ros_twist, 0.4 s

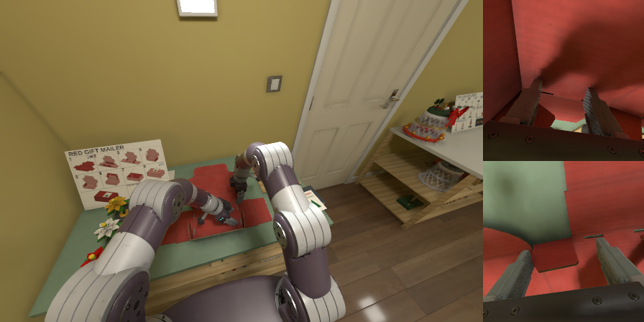R 527 -117 56, 7 14 -99, -100 1 -7, 89. L 426 -74 20, 4 -53 -85, 100 8 0, 60. Base. Camera 22 -20 724, 73 -18 -66, -23 -97 0

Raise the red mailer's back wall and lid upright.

right_twist: {linear: {x: -0.073, y: -0.013, z: 0.058}, angular: {x: -0.14, y: 0.12, z: 0.37}}
right_gripper: {position: 0.088}
left_twist: {linear: {x: 0.000, y: 0.000, z: 0.000}, angular: {x: 0.00, y: 0.00, z: 0.00}}
left_gripper: {position: 0.060}
cmd_vel: {linear: {x: 0.000, y: 0.000}, angular: {z: 0.000}}
